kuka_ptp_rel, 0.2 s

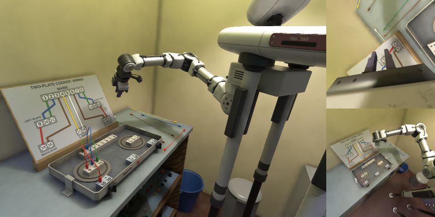R joints 3 110 -90 100 74 -94 11, 708 368 242, 60 -4 -80, -80 7 -60, 22. Torso joints 673. Base. Camera -227 710 539, 77 -53 -35, -54 -84 9

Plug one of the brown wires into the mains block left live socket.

PTP_REL {A1 5.82, A2 -1.05, A3 1.14, A4 1.46, A5 -1.85, A6 3.30, A7 -15.02}
